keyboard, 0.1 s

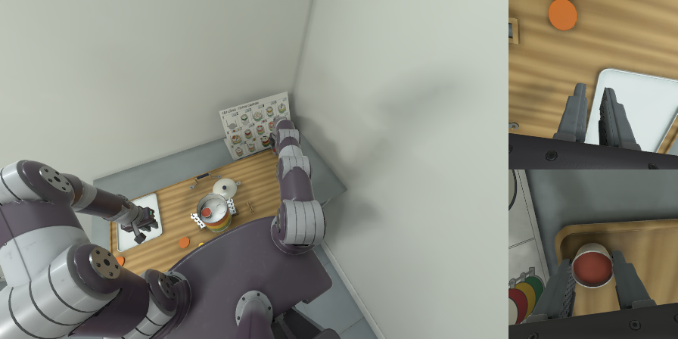R 133 854 674, 0 100 -1, 53 -1 -85, 43. L -418 728 181, 0 100 0, -91 0 -41, 18. Base. Camera 888, 0 85 53, 100 0 0

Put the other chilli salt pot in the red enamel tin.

R> a2 r10 s3 x4
